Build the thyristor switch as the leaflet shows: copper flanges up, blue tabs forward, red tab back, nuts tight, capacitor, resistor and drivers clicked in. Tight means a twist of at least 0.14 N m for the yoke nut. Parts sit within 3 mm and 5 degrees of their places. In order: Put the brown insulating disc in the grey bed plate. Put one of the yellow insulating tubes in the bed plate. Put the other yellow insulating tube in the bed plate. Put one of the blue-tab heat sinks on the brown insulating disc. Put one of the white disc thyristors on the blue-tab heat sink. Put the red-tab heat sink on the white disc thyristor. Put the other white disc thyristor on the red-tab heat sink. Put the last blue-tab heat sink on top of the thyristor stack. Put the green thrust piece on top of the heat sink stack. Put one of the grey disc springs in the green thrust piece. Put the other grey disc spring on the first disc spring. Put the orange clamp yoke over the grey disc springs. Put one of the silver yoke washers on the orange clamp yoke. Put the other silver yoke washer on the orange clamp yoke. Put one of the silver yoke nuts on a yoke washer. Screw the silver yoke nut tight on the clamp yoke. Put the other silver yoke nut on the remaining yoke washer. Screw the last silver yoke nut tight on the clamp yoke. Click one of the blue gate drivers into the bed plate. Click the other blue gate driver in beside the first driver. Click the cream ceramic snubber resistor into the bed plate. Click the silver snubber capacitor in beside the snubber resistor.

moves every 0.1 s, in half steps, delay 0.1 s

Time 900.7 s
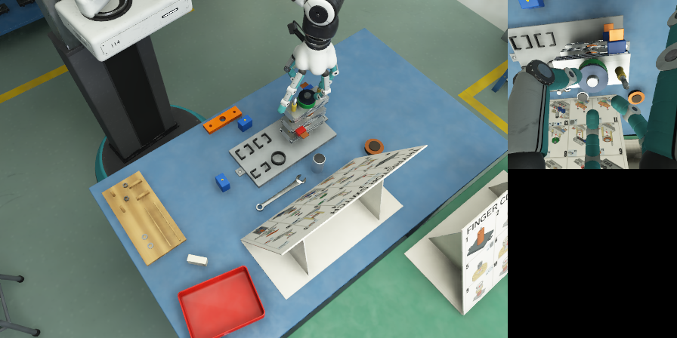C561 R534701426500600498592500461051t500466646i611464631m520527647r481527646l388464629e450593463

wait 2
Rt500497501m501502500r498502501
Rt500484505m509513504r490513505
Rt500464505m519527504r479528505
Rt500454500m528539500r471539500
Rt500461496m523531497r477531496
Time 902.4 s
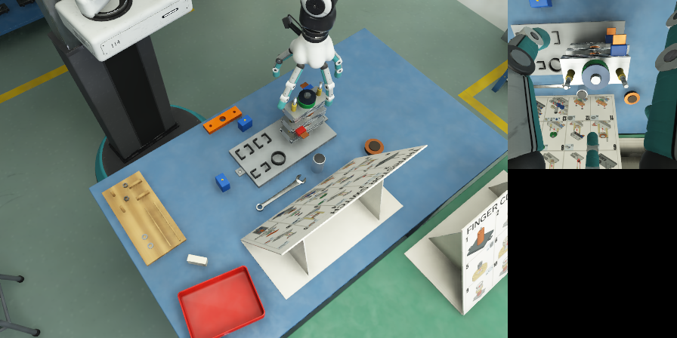C561 R530697428500600498597500474144t500421647i610464632m548566647r453565647l388464629e444588465

R423524524500444500500t500506500m494492500r506491500
R419532526500440500500t500505499m494492499r507491500
R419532526502440501500t500505500m494492500r507491500
R422532523502440501500t500506500m494491500r507491500
R424532522500440503500t500507500m493491500r507490500
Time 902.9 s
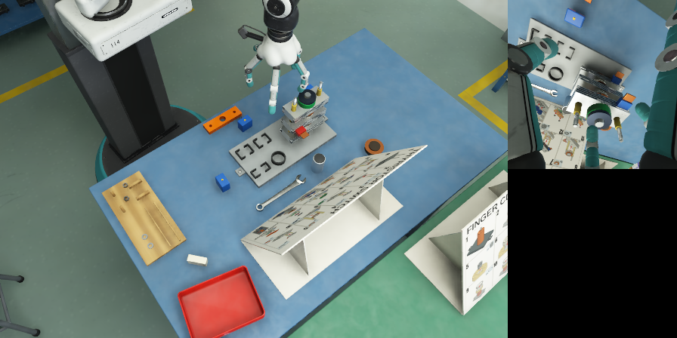C561 R509704434500600499596500528118t500430647i610464632m539554647r462552647l388464629e433581469

R428532521500438503500t500508500m493491500r507490500
R434530517500438500500t500508500m493491500r507490500
R441530515500440500500t500508500m493491500r507490500
R445532513502440501500t500508500m493490499r507490496
R451532508502440501500t500508500m493490495r507490492
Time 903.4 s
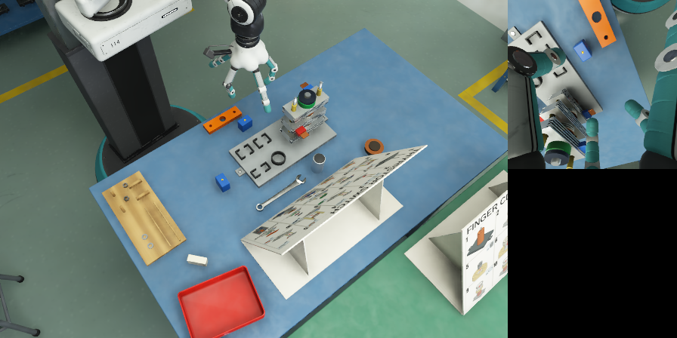C561 R491714439500600499564501577087t500442647i610464632m529541647r472538647l388464629e427578471

R455532506500440500500t500509500m493490491r507491489
R459532504500438500500t500510499m494491488r503496494
R464530500500438500500t500511495m497496494r502497494
R470532497500440500500t500512492m498497494r502498496
R474532495500440500500t500511490m498498497
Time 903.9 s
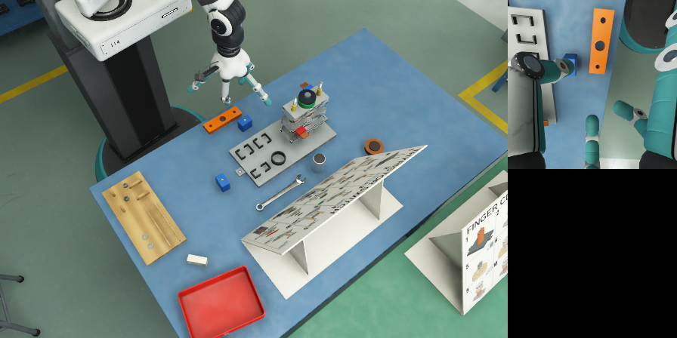C561 R481723440500600500510500599058t500457644i610464632m520528636r480527635l388464629e428578469

R476534494500440500500
R475538496500440500500t500504495
R476550494500442500500t500502497
R479560494500448500500t500502500m499498499r501498499
R484566495500460500500t500504500i500500499m497496498r503495498l503501503
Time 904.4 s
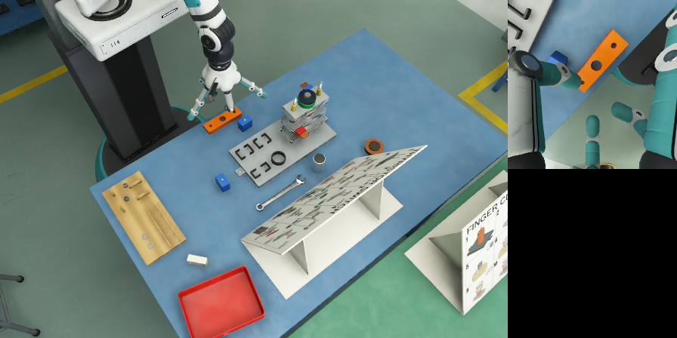C561 R475735439500600500455500589048t500467634i610464632m518526633r481526633l388464629e435583462

R488566499500474500500t500500499i503499497m501500500r499500500l499500500
R493552499498488499500t500500498m501501501r499501501
R496534499500496497500i502499498r498502501
R497516500i504499496
R497504500500500500500
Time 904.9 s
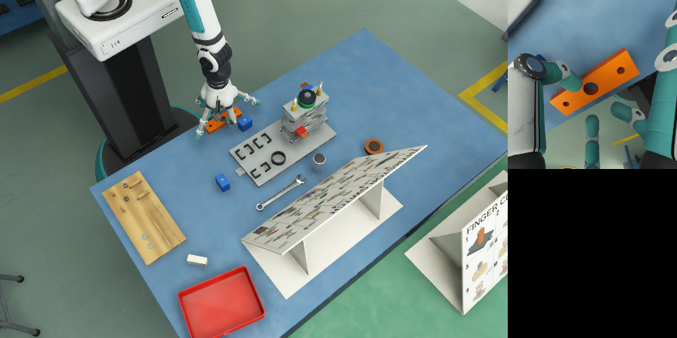C561 R473749438500600500441500580047t500468633i610464632m518525633r481525633l388464630e444591456

Rl498499498
hold
R497500500i502499497
R497512500l500500499
R497524500
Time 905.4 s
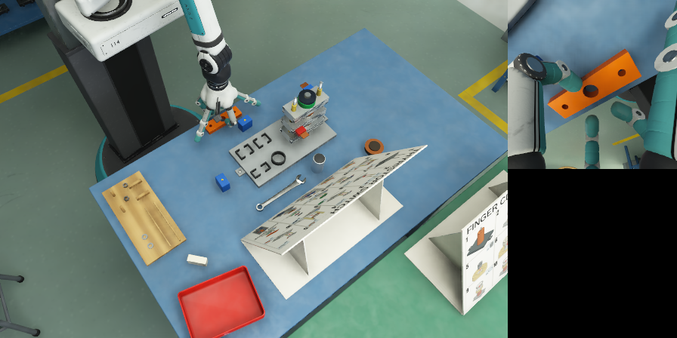C561 R473750438500600500440500580047t500468633i610465632m519525633r481525633l387463629e445592456

R499526502i502499498
R499522502i502499498
Rl500500501
hold
R497498500i504499496l500500501
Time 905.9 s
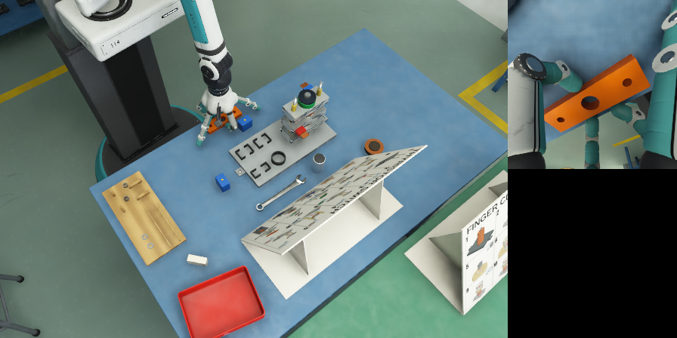C561 R473756438500600500441500580047t500468633i608465633m519525633r481525633l387463629e448595454

Rt500502500i505499496m498497500r503497500
Rt500504500m497496500r503496500
Rm497496500r503496500
Ri503499497m497496500r503496500
Rt500497500m497496500r503496500
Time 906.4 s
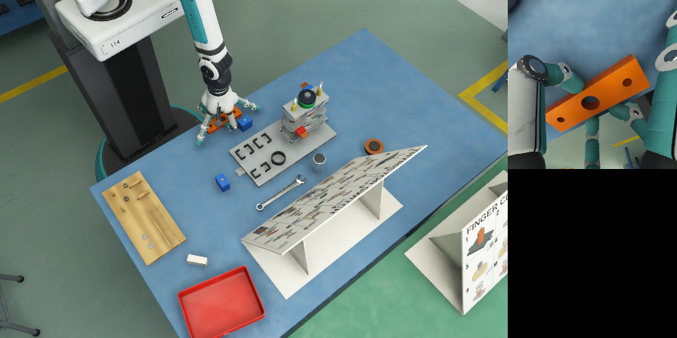C561 R473756438500600500441500580038t500471633i611464631m516522633r484522633l388464630e448596454

Rt500499500m499499500r501500500
Rt500509495i501500499m497495496r503496496l501500500
Rt500516491i498500502m493491492r507491492l503501502
Rt500520488i495501504m491487489r509487489l506502505
Rt500518489i493502505l505502504
